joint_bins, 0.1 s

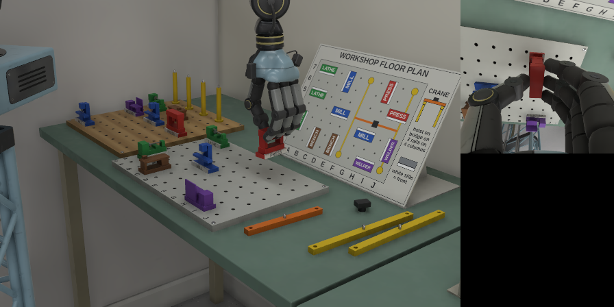R joints 28 44 -25 111 30 30 49, 468 -463 114, -2 -5 -100, -52 -85 5, 17, tips 0 -23 176, 30 19 178, 0 18 178, -30 17 179. Torso joints 609. Camera -813 -743 539, 90 26 -35, 28 -96 0

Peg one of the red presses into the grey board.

129 132 128 127 131 126 131 4 128 128 128 128 128 128 128 128 128 128 128 128 128
